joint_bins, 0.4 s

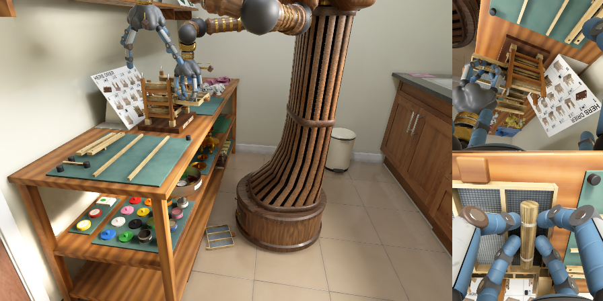R joints 2 85 -92 95 82 -89 60, 564 197 968, 4 -1 -100, 84 55 3, 31, tips 0 -25 178, 29 1 177, 2 26 177, -25 -2 177. L joints 66 90 -71 97 103 -98 -91, 674 405 1181, 5 -25 -97, 56 81 -18, 180, tips 0 100 179, 146 0 157, 0 -99 179, -145 0 158. Torso joints 334. Base. Camera 427 1475 1302, -3 -90 -44, -100 4 0

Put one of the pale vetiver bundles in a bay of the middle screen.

128 134 131 131 134 126 131 45 128 128 128 129 128 128 128 128 128 128 128 128 128 128 128 128 128 128 128 235 128 128 128 128 128 128 128 128 128 128 128 128 128 128 128 128
